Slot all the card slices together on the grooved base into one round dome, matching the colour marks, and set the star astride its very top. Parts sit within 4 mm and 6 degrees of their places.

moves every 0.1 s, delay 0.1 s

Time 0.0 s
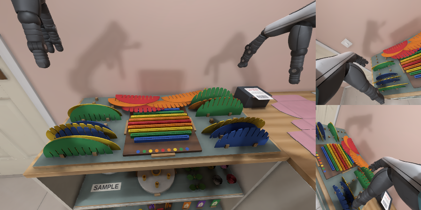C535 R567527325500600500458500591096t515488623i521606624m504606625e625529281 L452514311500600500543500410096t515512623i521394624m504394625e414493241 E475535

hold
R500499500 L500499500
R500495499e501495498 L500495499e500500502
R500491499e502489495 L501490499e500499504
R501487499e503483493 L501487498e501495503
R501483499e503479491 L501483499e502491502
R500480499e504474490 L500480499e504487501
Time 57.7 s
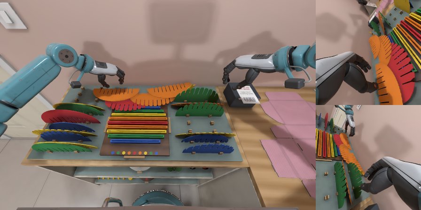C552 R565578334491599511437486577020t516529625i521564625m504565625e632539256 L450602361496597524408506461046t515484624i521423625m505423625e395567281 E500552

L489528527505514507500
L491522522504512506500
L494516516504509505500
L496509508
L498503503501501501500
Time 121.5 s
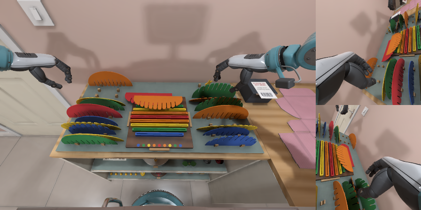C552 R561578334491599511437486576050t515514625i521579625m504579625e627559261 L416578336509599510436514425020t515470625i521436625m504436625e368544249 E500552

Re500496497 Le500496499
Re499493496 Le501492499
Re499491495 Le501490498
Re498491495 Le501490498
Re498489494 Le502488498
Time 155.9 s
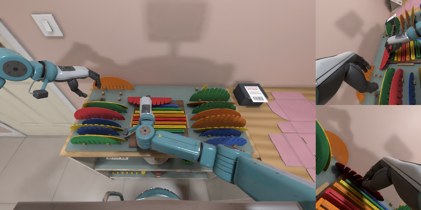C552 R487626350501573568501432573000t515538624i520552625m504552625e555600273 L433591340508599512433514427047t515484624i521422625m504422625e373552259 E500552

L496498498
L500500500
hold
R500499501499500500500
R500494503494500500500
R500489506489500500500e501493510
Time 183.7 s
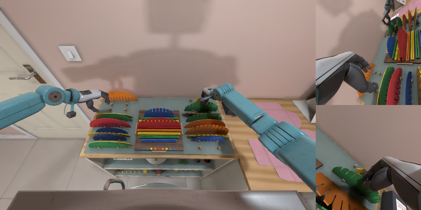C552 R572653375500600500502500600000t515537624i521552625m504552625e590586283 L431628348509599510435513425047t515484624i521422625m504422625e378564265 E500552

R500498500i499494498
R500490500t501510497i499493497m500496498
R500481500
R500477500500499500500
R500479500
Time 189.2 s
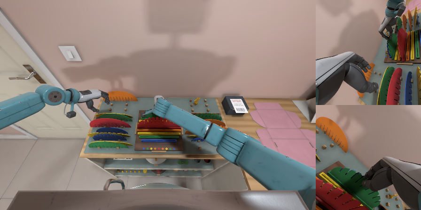C552 R502649357500599511498489599000t515539624i521551626m504552625e561594283 L431628348509599510435513425047t515484624i521422625m504422625e378564265 E500552

hold
Rt501509497
hold
hold
R500500500t500505499i500497499m500498499 L500504493501495500500t500494500i500506500m500505500
Rt500501500i500501500m500499500 L500509486502489500500t500489500i500511500m500511500
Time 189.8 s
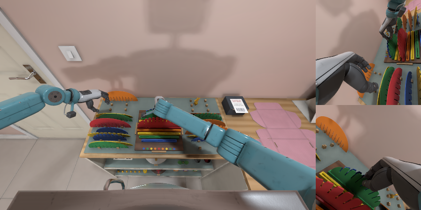C552 R502650357499599511499489599000t515539624i521551626m504552625e561594282 L431628348509599510435513425047t515484624i521422625m504422625e378564265 E500552

Rt500499500m500501500 L501512479502485500500t500488500i500512500m500511500
R500497499t500499500i500502500m500502500 L503513476502483499500t500489500i500511500m500511500
R502485498t500498500i500502500m500503500 L503514475503482498500t500497499i500503499m501500500
R506473496500499500500t500497500i500503500m500503500 L502515475503482499500t501500500i500502500m500501500
R521471492501495500500t500491500i500511500m500511500e535497501 L501514476503481499500t500501500i500501500
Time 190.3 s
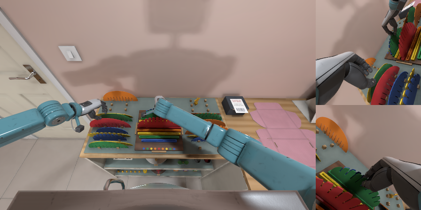C552 R503648357499599511499489599002t515537624i521554626m504553625e562594282 L432634337507599516457517411020t515471624i521436625m504435625e375567255 E500552

R537477488501490500500t500493500 L502514476503481499500t500496500i500504500m500503500
R549485486500487500500 L503514476503481499500t500499500i500502500m500502500
R553490485500486500500t500499500 L502513477503482499500t500498500m501500500
R554491486500486500500 L501511481503485500500t500495499i500503499m500502500
R554492486500486500500e560476481 L501509485502489500500t500499500i500501500m500501500
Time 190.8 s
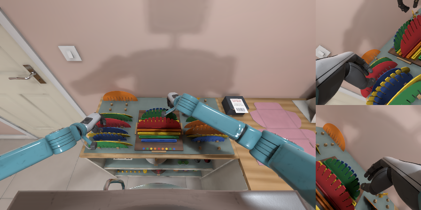C552 R522636351497599513482487597020t515529624i521564626m504564625e588592278 L432641325502597522489522403018t515470624i521438625m504436625e378578241 E500552

R554492486500486500500 L501505492501494500500t500496499i500503499m500502500
R554492486500486500500 Lt500502500i500498500
R553492486500486500500 Li500498500
R553492486500485500500 Lt500502501i500497501
R553492486500485500500
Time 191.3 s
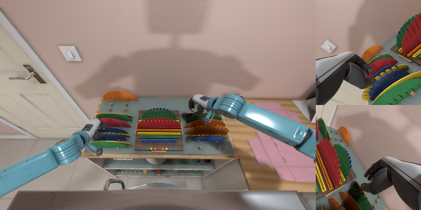C552 R550632343494599512457486589020t515530624i521565626m504564625e616577266 L432644321500597524499524403015t515468624i521439625m504437625e380582237 E500552

R552492487500487500500
R544493490500490500500
R532495493500492500500
R517497496500495500500
hold
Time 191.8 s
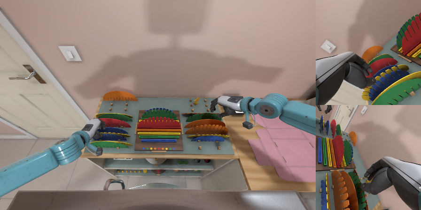C552 R574628337492599512439486578020t515530624i521565626m504564625e630559257 L432644321500597524499524403017t515469625i521437625m504437625e380582238 E500552

hold
hold
R500500500
hold
hold
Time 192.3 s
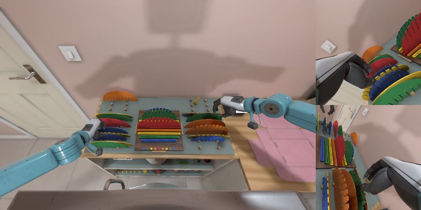C552 R576628337491599511437486577020t515530624i521565626m504564625e630559256 L432644321500597524499524403017t515469625i521437625m504437625e380582238 E500552

hold
L500507501499500500500t500496500i500503500m500502500
L500513503t500494500i500505500m500504500
L500515503i500506500m500505500
L500513502t500495500i500506500m500505500
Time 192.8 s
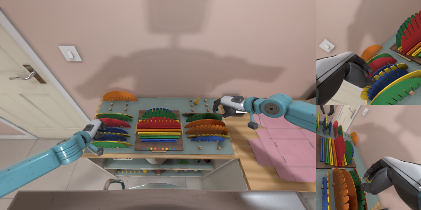C552 R576628337491599511437486577020t515530624i521565626m504564625e630559256 L432647321500597523499523403012t515466625i521440626m504439625e381584238 E500552

L500508501t500495500i500506500m500505500
Lt500495500i500506500m500505500
Lt500495500m500505500
L500500500t500498499i500503499m500502500
Lt500494498i500504498m500500499
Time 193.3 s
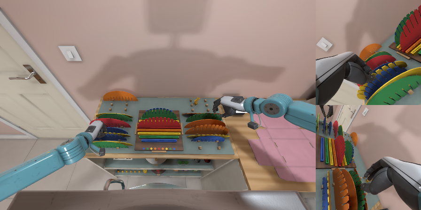C552 R576628337491599511437486577020t515530624i521565626m504564625e630559256 L432650322500597523499523403000t515461625i521447626m504446626e383586238 E500552

Lt501490496i500506497m500501498
Lt501487495i499508497m500502498
Lt501488496
L500500501499500500500m500503499
L500499506495500500500
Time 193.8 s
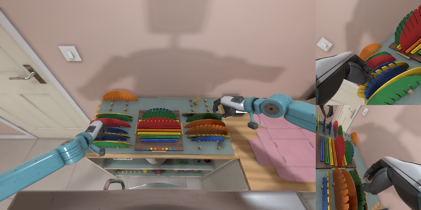C552 R576628337491599511437486577020t515530624i521565626m504564625e630559256 L432650322500597523499523403000t515459624i521447626m504445625e383586238 E500552

L499499511491500500500
L499499516487500500500
L500497517485500500500
L500490513487500500500
L500481508492500499500
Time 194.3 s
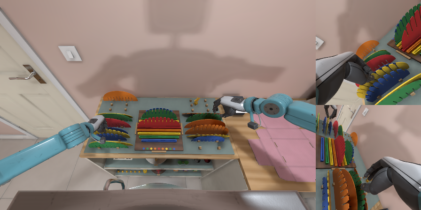C552 R576628337491599511437486577020t515530624i521565626m504564625e630559256 L432649327500600506499506400000t515459624i521447626m504446625e383584248 E500552

L500476503
L500477501
L500486501
hold
hold
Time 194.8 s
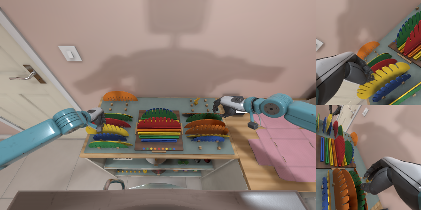C552 R576628337491599511437486577020t515530624i521565626m504564625e630559256 L432640329501600499499499400000t515459624i521447626m504446625e382580252 E500552

hold
L501486500e496492504
L504471501
L512462504500500501500
L523460507
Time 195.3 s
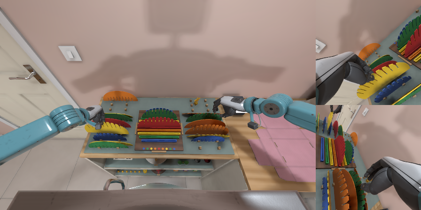C552 R576628337491599511437486577020t515530624i521565626m504564625e630559256 L433634329501600499500499400000t515459624i521447626m504446625e380578254 E500552

L535465511501499501500
L542473514
L547479515501499501500
L548482515501499501500
L550486515502499501500e543509535
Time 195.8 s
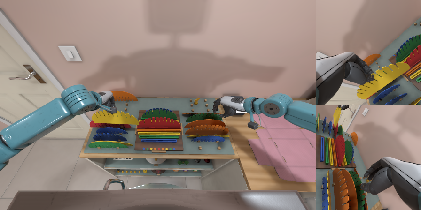C552 R576628337491599511437486577020t515530624i521565626m504564625e630559256 L451617335499600500501500400000t515459624i521447626m504446625e393583269 E500552

L551490515e544505533
L551495515502499501500
L551500515502499501500
L551505515
L550509515502499500500
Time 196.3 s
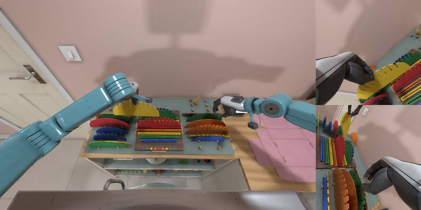C552 R576628337491599511437486577020t515530624i521565626m504564625e630559256 L478613343497600503503503400000t515459624i521447626m504446625e417587285 E500552

L545515514
L540521512502500501500
L531528510e529501502
L522533507501500500500e521503498
L513535504501499499500e513506494
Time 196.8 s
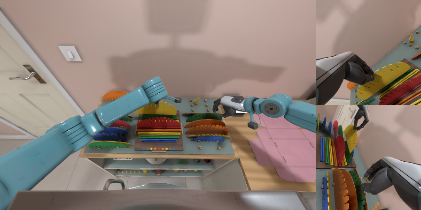C552 R576628337491599511437486577020t515530624i521565626m504564625e630559256 L501622350495600505503505400000t515459624i521447626m504446625e439587290 E500552

L507535502
L502531501
L500526500
L499515500
hold
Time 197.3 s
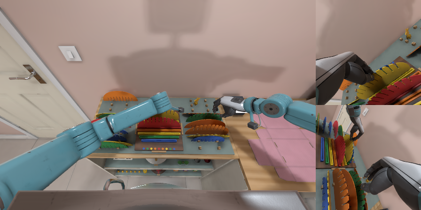C552 R576628337491599511437486577020t515530624i521565626m504564625e630559256 L505639352496600506504506400000t515459624i521447626m504446625e444591286 E500552

L500500500
hold
L500501500
L500502500501500500500
L500504500
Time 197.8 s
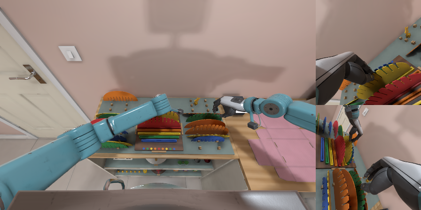C552 R576628337491599511437486577020t515530624i521565626m504564625e630559256 L505641351496600506504506400000t515459624i521447626m504446625e444591286 E500552

L500505500
L501505500500500501500
L502505500
L503503500
L503502499
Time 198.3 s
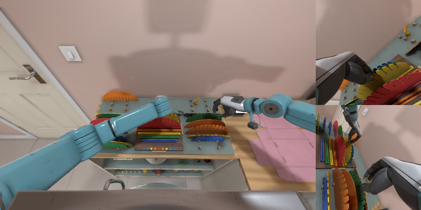C552 R576628337491599511437486577020t515530624i521565626m504564625e630559256 L505643352495600507504507400000t515459624i521447626m504446625e445592285 E500552

hold
L499503500500500499500
L497504500500500497500
L496505500500500497500
L497505500500500498500
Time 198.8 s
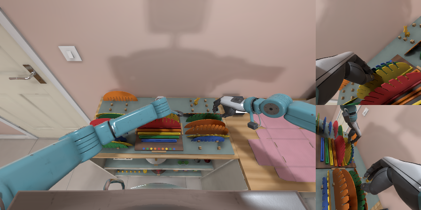C552 R576628337491599511437486577020t515530624i521565626m504564625e630559256 L505645351498600507504507400000t515459624i521447626m504446625e445592285 E500552

L498505500
L499504500
hold
L500501500
hold
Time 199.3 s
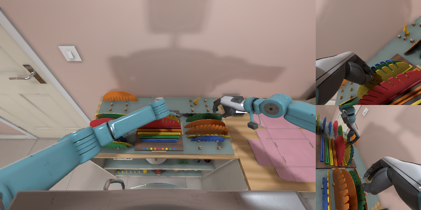C552 R576628337491599511437486577020t515530624i521565626m504564625e630559256 L505647351499600507504507400000t515459624i521447626m504446625e444593284 E500552

hold
R492507506500504500500t500497500i500502500m500502500 Lt502492498i500506498
R483515512500509500500i500503500m500503500 Lt501497499i500502499m500501499
R475522518499513500500 L500500501t500501500i500499500m500499500
R471525521500516500500 L500498500t500501500i500498500m500498500
R468527522500517500500 L497486499500501500500t500502500i500498500m500498500
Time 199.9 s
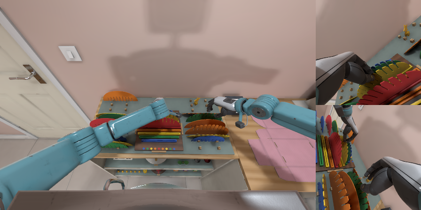C552 R569634341493599511446486583025t515527624i521567626m504567625e626566260 L505647351499600507505507400000t515460625i521447626m504445625e444593284 E500552

R468527523500517501500 L492474497500503500500t500502500i500498500m500497500
R468527523500517500500 L477472495501507499500t500506500i500494500m500494500e463496503
R468527523501518500500 L461477492501511499500t500509499i500490499m500491500e446495498
R468527523501518500500 L450486490501514500500m500494500e437494491
R469526521500516500500 L447492490501515500500t500505500i500495500e436490485
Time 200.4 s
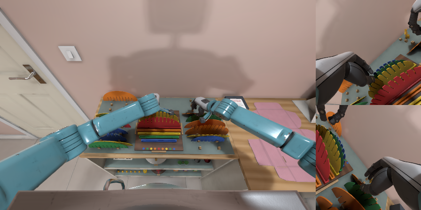C552 R553648353495599513475486596026t515527624i521567626m504567626e606587269 L495636349500600508495508400011t515466625i521441626m504439625e430592284 E500552

R475522517500513499500 L446495491501516499500e437485482
R482516513500510499500 L446494491501516499500
R491509507 L446495490501516500500
R497502502501502500500 L447494490501515500500
L447494491500515499500
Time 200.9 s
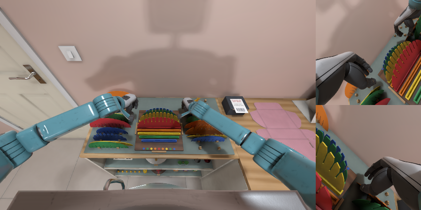C552 R542658361499599513495487599026t515527624i521567626m504567626e587596274 L467632344503599511467511406020t515471625i521435626m504436625e397583274 E500552

L447495491500516499500
L446495492501516499500
L448495492501515499500
L457495493501512500500
L468496495501509500500
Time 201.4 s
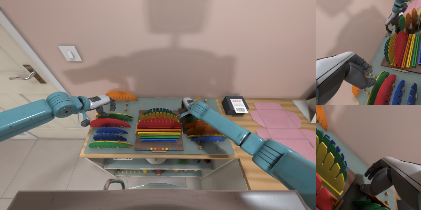C552 R542657362499599514496486599026t515527624i521567626m504567626e587596274 L439629340508599511442513420020t515471625i521436626m504436625e377565262 E500552

L483498497500505500500
hold
hold
hold
hold
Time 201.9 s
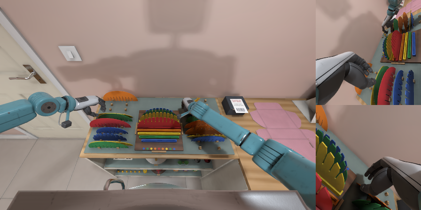C552 R542657362499599514496486599026t515527624i521567626m504567626e586596274 L430628338509599511436514425020t515471625i521436626m504436625e374559259 E500552

hold
hold
L501501500
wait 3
R500507501
R501514502
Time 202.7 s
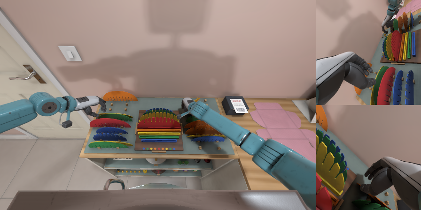C552 R542657362499599514496486599026t515527624i521567626m504567626e586596274 L431628338509599511436514425020t515471625i521436626m504436625e374560259 E500552

R502515503
R503512503
R505508503
R507505502
R508504502
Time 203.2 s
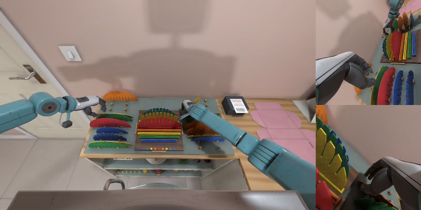C552 R543664363499599514496486599026t515527624i521567626m504567626e584597274 L431628338509599511436514425020t515471625i521436626m504436625e374560259 E500552

R508503502499500500500
R507498503498500500500
R506494502498501500500
R507492501498501500500
R508492501498501500500
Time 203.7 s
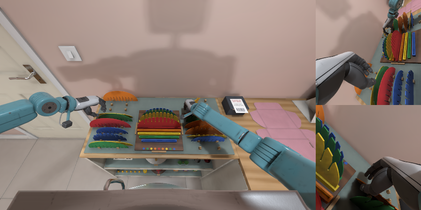C552 R547664364499599512496488599026t515527624i521567626m504567626e585595275 L431628338509599511436514425020t515471625i521436626m504436625e374560259 E500552

R510490502498501500500e511492504
R513489503498501500500
R516488503498501500500
R517487503498501500500 L500499500
R517488503
